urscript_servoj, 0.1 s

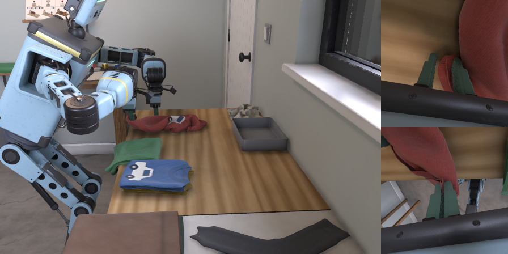R joints 97 62 -67 139 -88 76 -106, 353 -161 96, 0 42 -91, -1 -91 -42, 3. L joints 110 21 -92 105 -99 84 -95, 445 27 13, -1 -6 -100, 0 -100 6, 26. Torso joints 365. Base. Camera 510 -1608 602, 5 93 -36, 100 -6 0
servoj([1.6948, 1.0812, -1.1665, 2.4243, -1.5407, 1.3185, -1.8430]) # right
rq_move(247) # right
servoj([1.9256, 0.3625, -1.5997, 1.8341, -1.7361, 1.4671, -1.6619]) # left
rq_move(194) # left
set_torso([0.365])
set_base([0.000, 0.000, 0.0000])

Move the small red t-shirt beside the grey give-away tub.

servoj([1.6962, 1.0804, -1.1664, 2.4230, -1.5399, 1.3209, -1.8434]) # right
rq_move(255) # right
servoj([1.9216, 0.3576, -1.6033, 1.8297, -1.7413, 1.4635, -1.6605]) # left
rq_move(206) # left
set_base([0.000, 0.000, -0.0001])
